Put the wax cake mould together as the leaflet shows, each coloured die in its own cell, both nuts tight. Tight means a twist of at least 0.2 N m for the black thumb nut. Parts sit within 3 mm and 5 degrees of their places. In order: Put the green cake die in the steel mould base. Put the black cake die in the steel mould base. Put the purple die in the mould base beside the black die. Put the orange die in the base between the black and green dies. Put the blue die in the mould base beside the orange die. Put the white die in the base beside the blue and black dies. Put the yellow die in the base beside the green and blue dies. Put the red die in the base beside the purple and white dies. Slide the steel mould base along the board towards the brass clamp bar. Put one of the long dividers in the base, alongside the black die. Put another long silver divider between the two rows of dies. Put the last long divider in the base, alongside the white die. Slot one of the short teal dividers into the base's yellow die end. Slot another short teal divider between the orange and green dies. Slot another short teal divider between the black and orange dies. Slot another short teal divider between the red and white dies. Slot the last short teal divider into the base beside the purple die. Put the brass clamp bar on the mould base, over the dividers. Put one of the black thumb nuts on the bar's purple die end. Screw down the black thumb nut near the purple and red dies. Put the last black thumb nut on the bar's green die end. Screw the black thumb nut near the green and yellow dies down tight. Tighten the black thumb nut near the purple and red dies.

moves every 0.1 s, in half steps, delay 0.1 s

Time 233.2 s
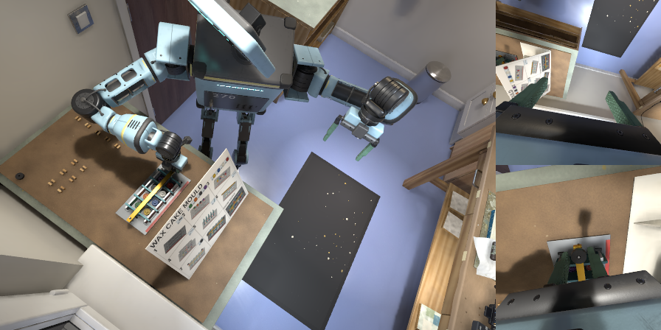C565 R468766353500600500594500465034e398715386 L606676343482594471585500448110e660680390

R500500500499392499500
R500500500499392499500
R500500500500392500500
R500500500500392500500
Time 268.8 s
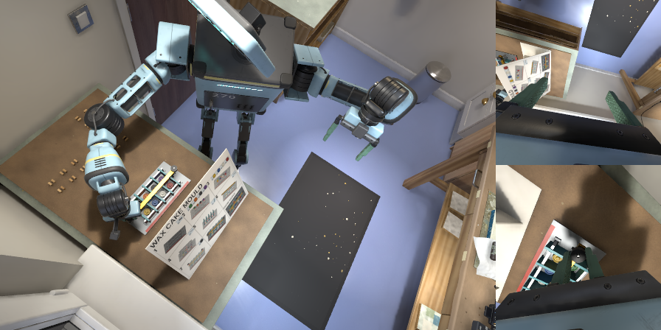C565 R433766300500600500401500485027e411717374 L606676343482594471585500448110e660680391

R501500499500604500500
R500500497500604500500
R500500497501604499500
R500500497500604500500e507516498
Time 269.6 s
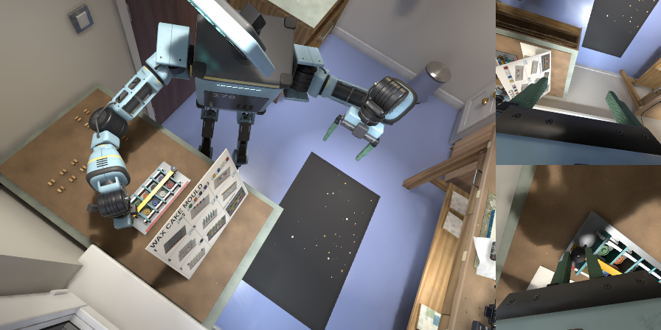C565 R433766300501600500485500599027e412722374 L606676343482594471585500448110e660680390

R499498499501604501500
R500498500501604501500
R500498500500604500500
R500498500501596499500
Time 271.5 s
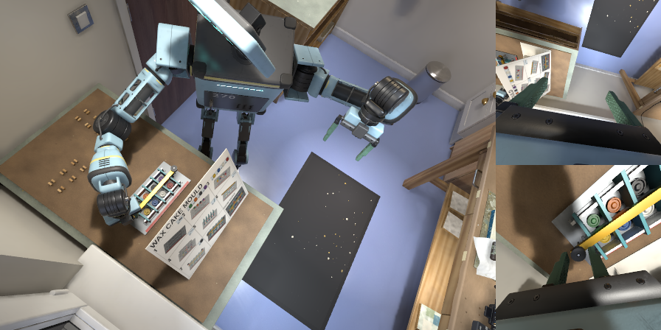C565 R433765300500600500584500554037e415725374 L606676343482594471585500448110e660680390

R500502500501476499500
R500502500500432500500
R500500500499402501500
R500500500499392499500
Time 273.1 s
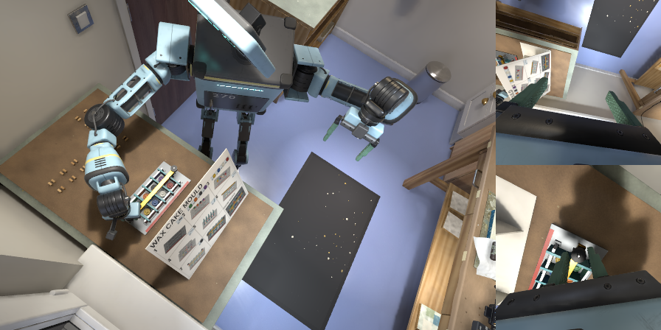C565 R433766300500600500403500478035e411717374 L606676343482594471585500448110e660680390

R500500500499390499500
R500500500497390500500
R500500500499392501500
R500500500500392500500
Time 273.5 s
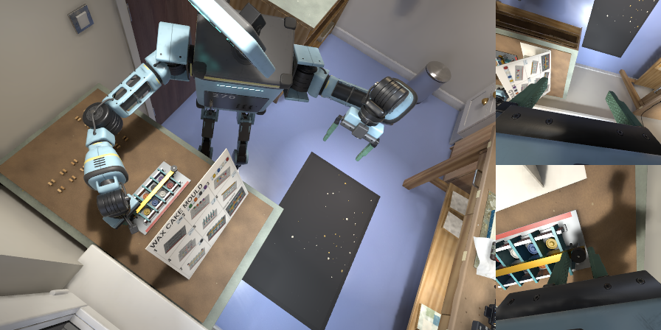C565 R434766300500600500450500413035e410715374 L606676343482594471585500448110e660680390

R500500500500390500500
R500500500499390499500
R500500500499392499500
R500500500497392500500
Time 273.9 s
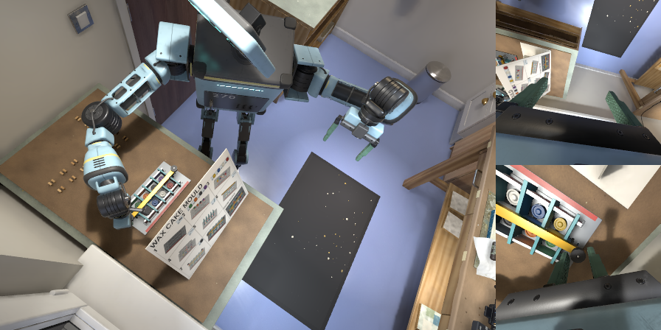C565 R433766300500600500530500405035e410714374 L606676343482594471585500448110e660680390

R500498500497392500500
R500500500500390500500
R500500500500390500500
R500500500500392500500
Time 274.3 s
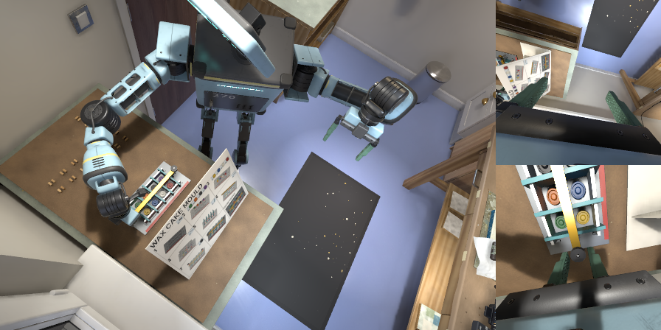C565 R433766300500600500590500457035e409712374 L606676343482594471585500448110e660680390

R500500500497416500500
R501500499499458499500
R500500500
hold
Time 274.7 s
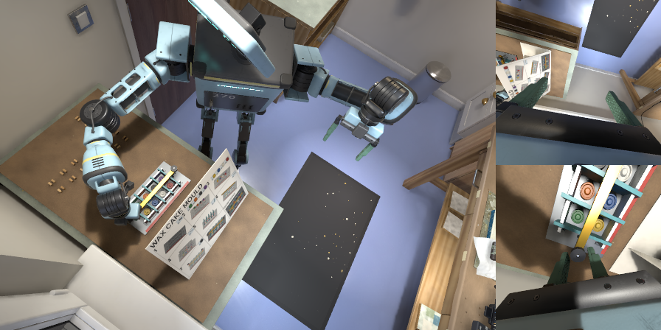C565 R433766300501600500600499505035e409712374 L606676343482594471585500448110e660680390

R500500500499502501480
hold
hold
hold
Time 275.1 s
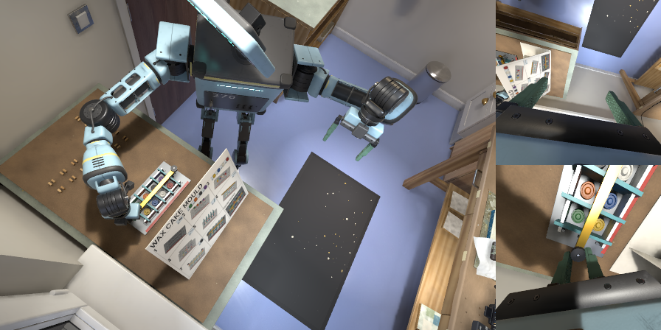C565 R433766300500600499600500504025e409712374 L606676343482594471585500448110e660680390

R500500500503524500500
R500500500503568500500
R501500501500598500500
R501500501500608500500
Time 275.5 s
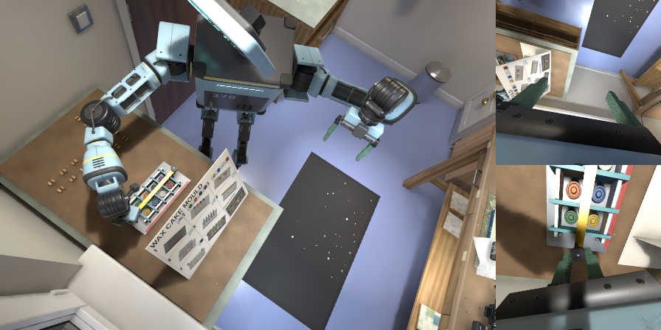C565 R433766300500600500596500471025e409712374 L606676343482594471585500448110e660680390

R501500501501608499500
R503500500501608499500
R503500500503610500500
R503500500501610499500
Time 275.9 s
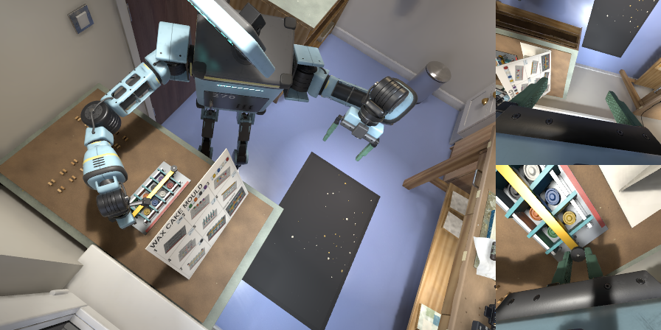C565 R433766300500600500544500410025e409713374 L606676343482594471585500448110e659680390

R503500500501608499500
R503500500503608500500
R501500499503608500500
R501500499501610499500
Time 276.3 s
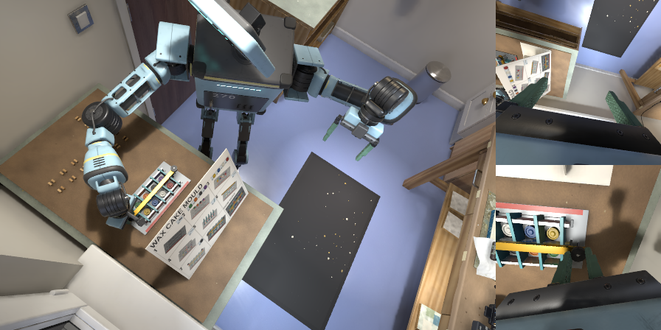C565 R433766300500600500464500407025e409715374 L606676343482594471585500448110e659680390

R501500499501610499500
R503500497503610500500
R503500497503610500500
R503500497501608499500
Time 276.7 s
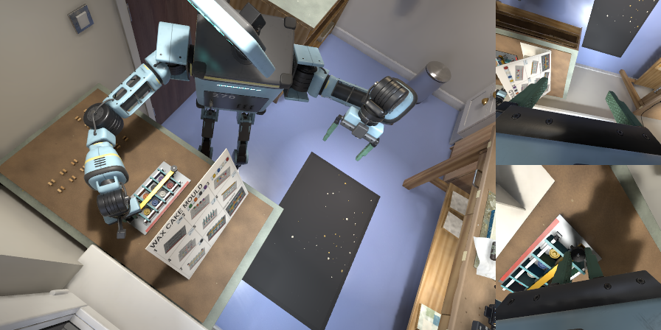C565 R433766301500600500407500463025e410716374 L606676343482594471585500448110e660680390

R500500497500608500500
R500500497500610500500
R500500497500610500500
R500500497501608499500
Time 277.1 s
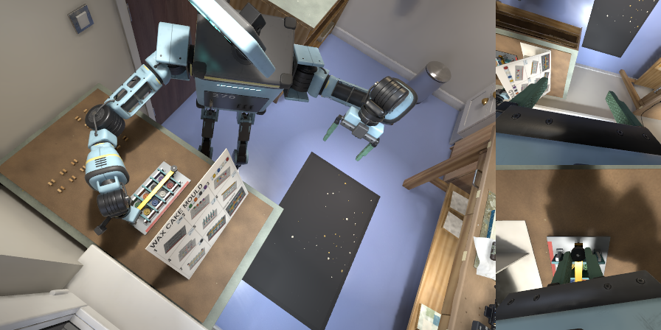C565 R433766301500600500410500543025e411718374 L606676343482594471585500448110e660680390

R500500497501608499500
R500500497500610500500
R500500497501610501500
R499500499501610501500
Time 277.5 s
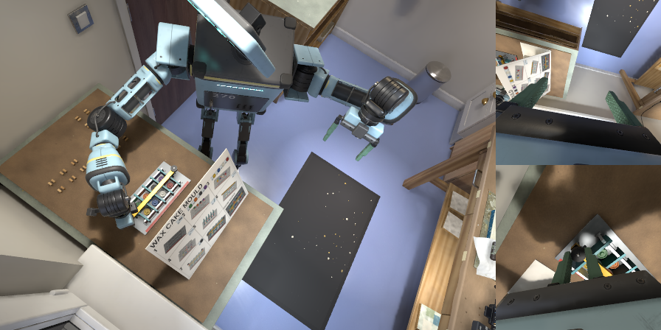C565 R434766300500600500470500595025e412720374 L606676343482594471585500448110e660680390

R499500499503610500500e511518499
R499500499503610500500
R499500499503608500500
R500500500503608500500
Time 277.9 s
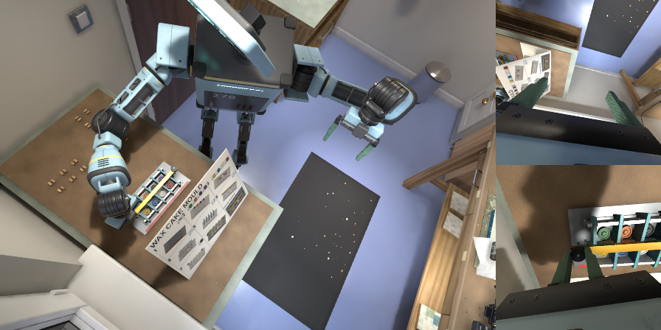C565 R434766300500600500549500587025e414724374 L606676343482594471585500448110e660680390

R500500500503586500500
R500498500501542499500
hold
hold
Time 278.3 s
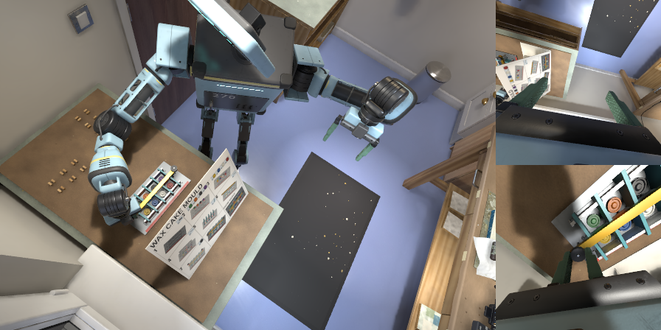C565 R433766300500600500585500553025e415726374 L606676343482594471585500448110e659680390

R500498500501500499510
R500498500500500500509
hold
hold
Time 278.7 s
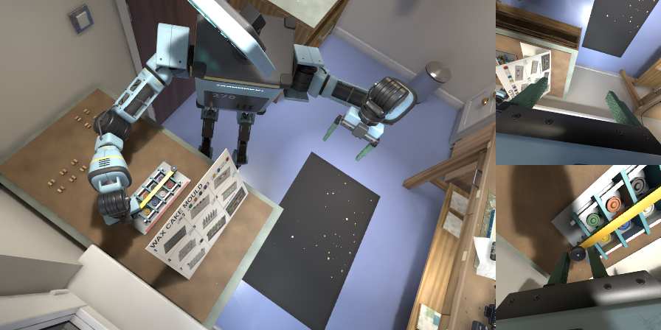C565 R434765300500600499585500553034e415726374 L606676343482594471585500448110e660680390

R500502500501492499500
R500502500500454500500
R500500500500414500500
R499500501500394500500
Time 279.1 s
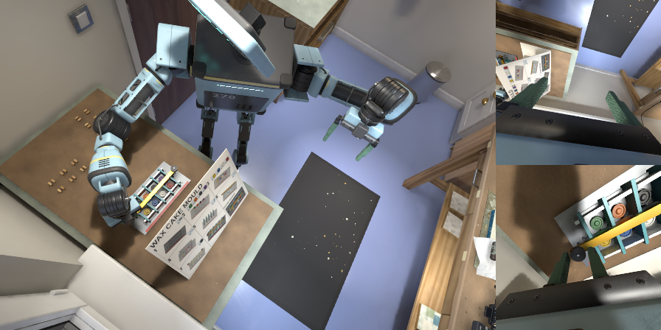C565 R433766300500600500570500572034e415725374 L606676343482594471585500448110e660680390

R500500500499390499500
R500500500497390500500
R500500500497392500500
R500498500499392499500
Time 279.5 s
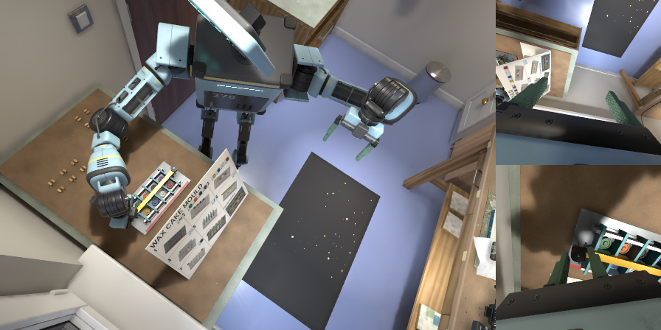C565 R433766300500600500495500600034e413722374 L606676343482594471585500448110e660680390

R500500500500392500500
R500500500499392501500
R501500499497390500500
R500500500499390499500
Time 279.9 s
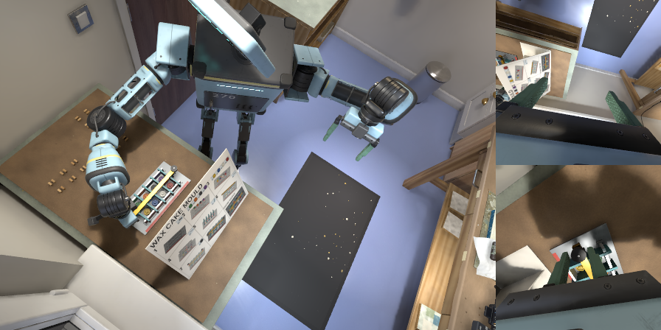C565 R433766300500600500424500564034e412720374 L606676343482594471585500448110e660680390

R500500500500392500500
R499500499497392500500
R500500500499392499500
R501500501500390500500
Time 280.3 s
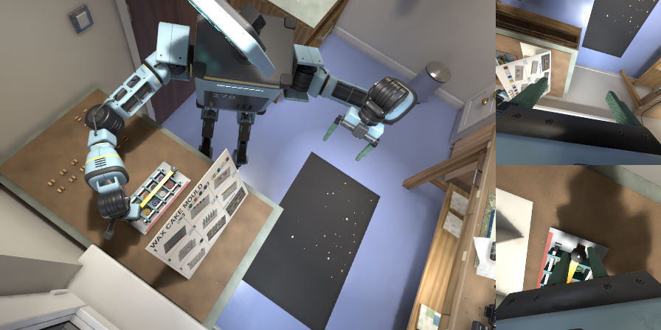C565 R433766300500600500401500488034e411718374 L606676343482594471585500448110e660680390

R500500500499390501500
R500500500499392499500
R500500500499392499500
R500500500499390499500
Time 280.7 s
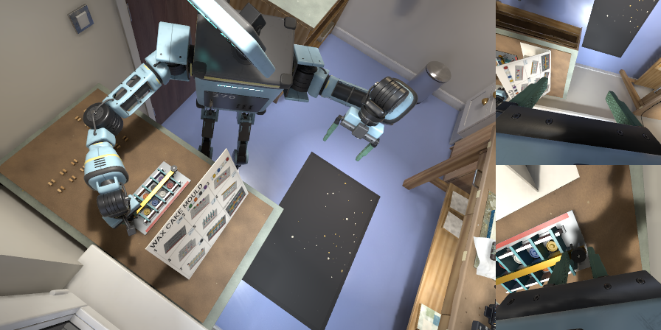C565 R433766300500600500441500419034e410716374 L606676343482594471585500448110e660680390

R500500500500390500500
R499500499499392501500
R500500500497392500500
R500500500499392499500
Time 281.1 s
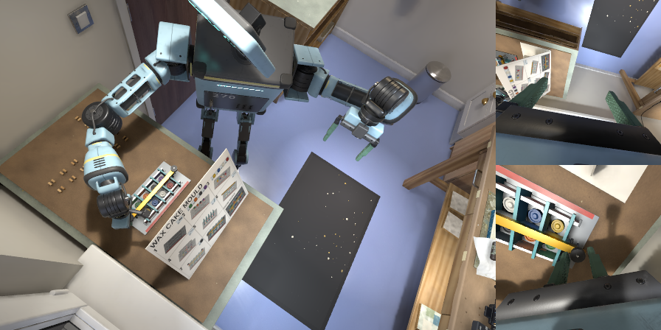C565 R433766300500600500520500402034e410714374 L606676343482594471585500448110e660680390

R500500500500390500500
R500500500500390500500
R500500500499392499500
R500500500499392499500
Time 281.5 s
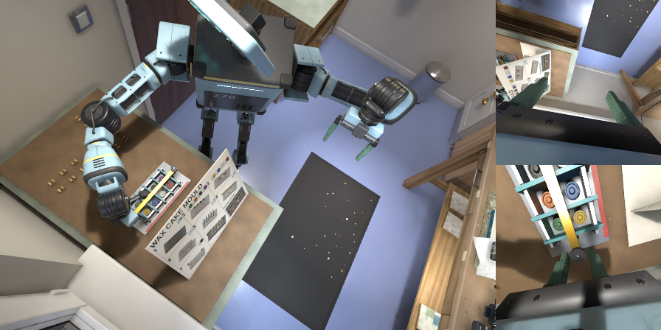C565 R433766300500600500585500448034e409713374 L606676343482594471585500448110e660680390

R501500501499398501500
R501500499499436501500
R500500500500478500500
R500500500
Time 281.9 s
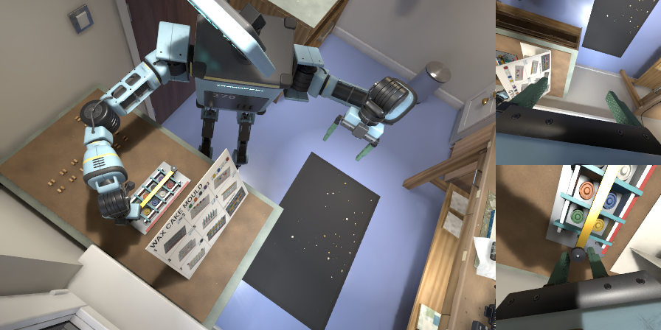C565 R433766300500600500600500504034e409712374 L606676343482594471585500448110e660680390

R500500500500500500481
hold
hold
hold
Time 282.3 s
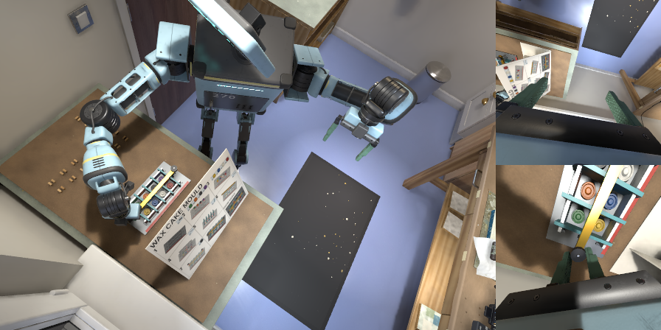C565 R433766300500600500600500504027e409712374 L606676343482594471585500448110e659680390

R500500500500508500500
R500500500500546500500
R500500500501586499500
R500500500501606499500
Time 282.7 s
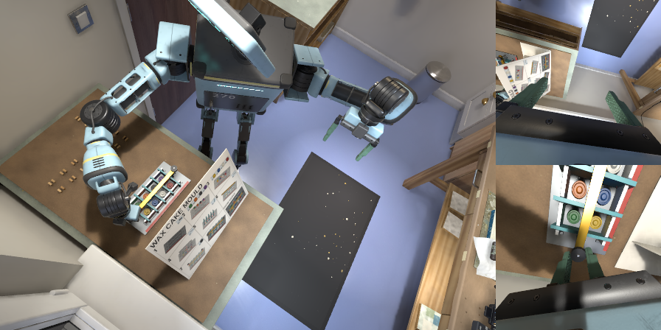C565 R433766300500600500598500481027e409712374 L606676343482594471585500448110e660680390

R501500501501610499500
R503500500500608500500
R503500500503608500500
R503500500503610500500
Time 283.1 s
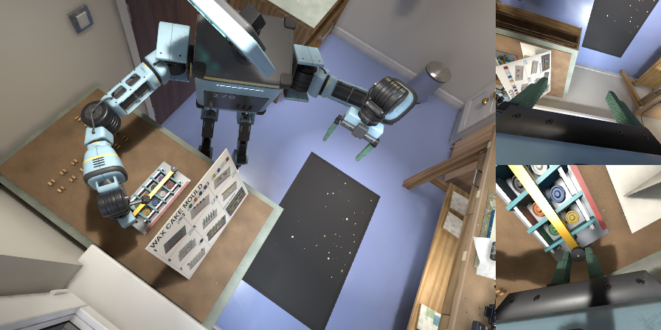C565 R433766300500600500553500415027e409713374 L605676343482594471585500448110e659680390

R501500499503610500500
R501500499500608500500
R501500499500608500500
R501500499501610499500
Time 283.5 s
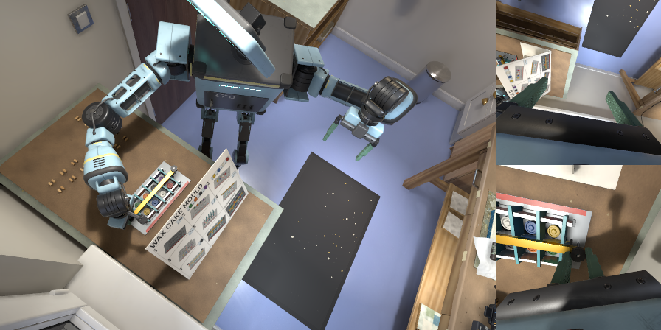C565 R433766300500600500474500403027e410715374 L606676343482594471585500448110e659680390

R501500499501610499500
R501500499503608500500
R501500499503608500500
R501500499501610499500
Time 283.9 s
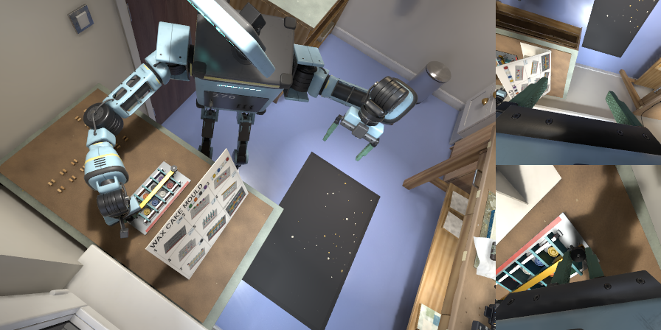C565 R433766300500600500412500453027e410716374 L606676343482594471585500448110e660680390

R501500499500610500500
R500500497500608500500
R500500497501608499500
R500500497501610499500
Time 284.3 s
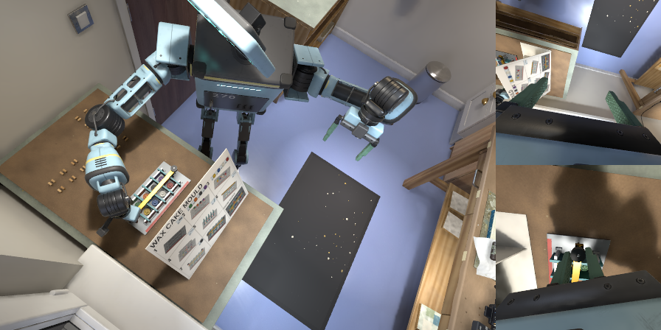C565 R433766300500600500405500533027e411718374 L606676343482594471585500448110e660680390

R500500497500610500500
R500500497500610500500
R500500497501610501500
R499500499501608501500
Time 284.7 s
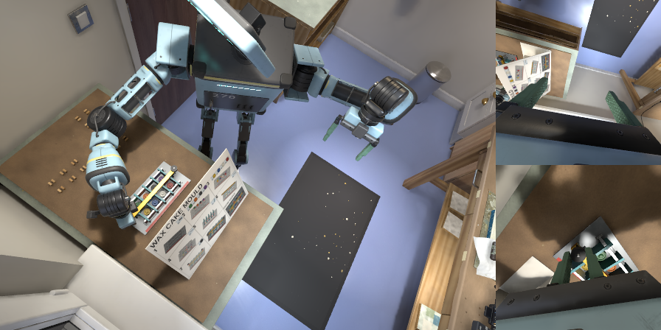C565 R433766300500600500460500592027e412720374 L606676343482594471585500448110e660680390

R499500499501608501500
R499500499503610500500
R499500499503610500500
R500500500503610500500
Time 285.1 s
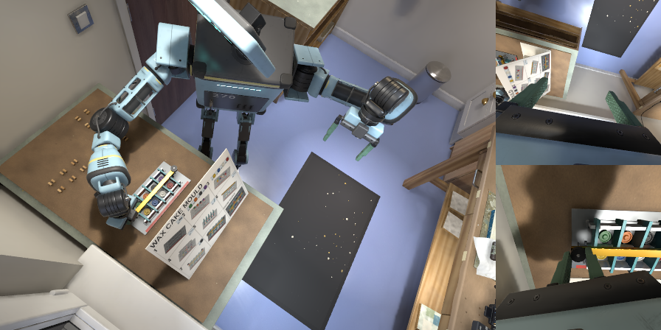C565 R433766300500600500540500592027e413723374 L606676343482594471585500448110e660680390

R500500500501602499500e511518499
R500500500501564499500
hold
hold
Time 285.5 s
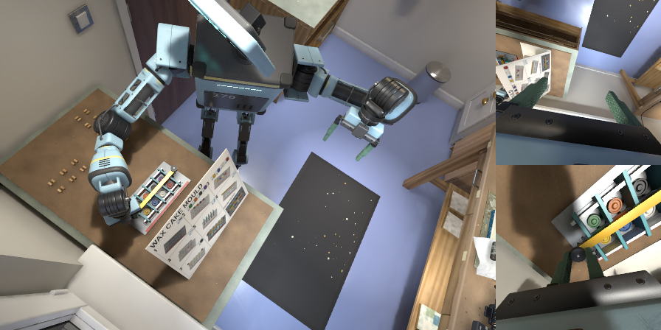C565 R433766300500600500584500554027e415726374 L606676343482594471585500448110e660680391

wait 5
R500500500500500500510
R500500500500500500507
hold
hold
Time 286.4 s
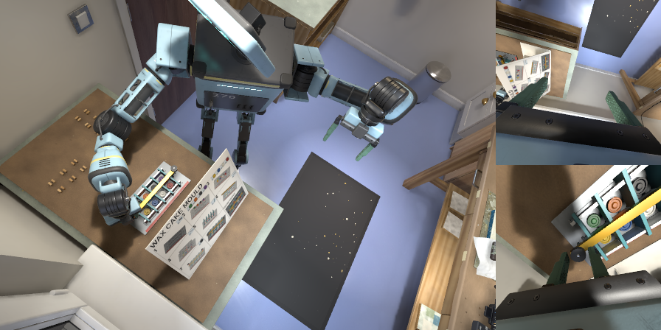C565 R433766300500600499584500554033e415726374 L606676343482594471585500448110e660680391

R500500500501476499500
R500500500500432500500
R500500500499402501500
R500500500500394500500
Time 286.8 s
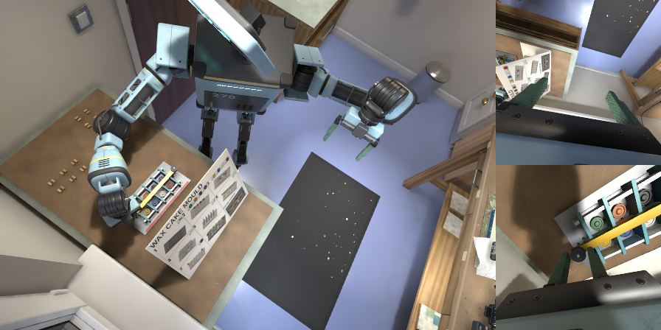C565 R433766300500600500569500572034e414725374 L606676343482594471585500448110e660680391

R500500500499394499500
R500500500499392499500
R500500500497392500500
R500500500497392500500
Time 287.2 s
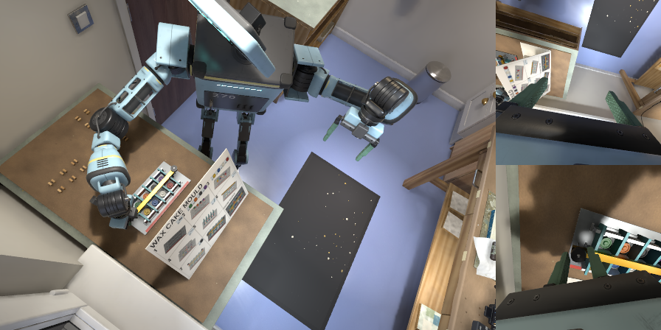C565 R433766300500600500496500600034e413722374 L606676343482594471585500448110e660680391

R500502500500392500500
R501500499500392500500
R501498499497392500500
R500500500497392500500
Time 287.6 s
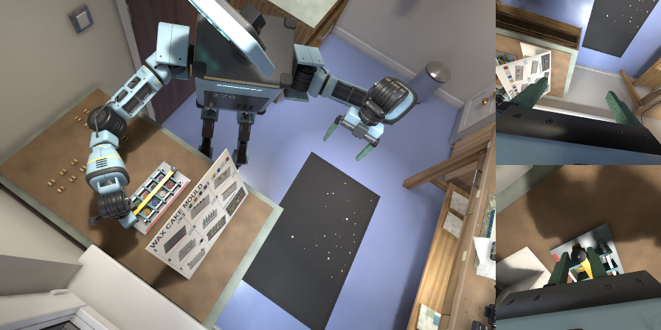C565 R433766300500600500425500566034e412720374 L606676343482594471585500448110e660680391

R499500501500392500500
R500500500500394500500
R500500500499392499500
R500500500499392499500
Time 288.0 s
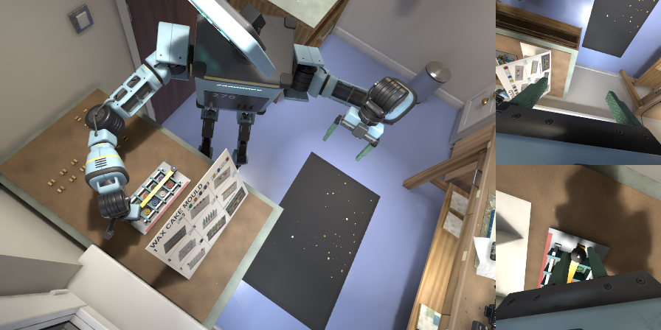C565 R433766300500600500400500491034e411717374 L606676343482594471585500448110e660680391

R500500500499392499500
R500500500497392500500
R500500500499416501500
R500500500500460500500
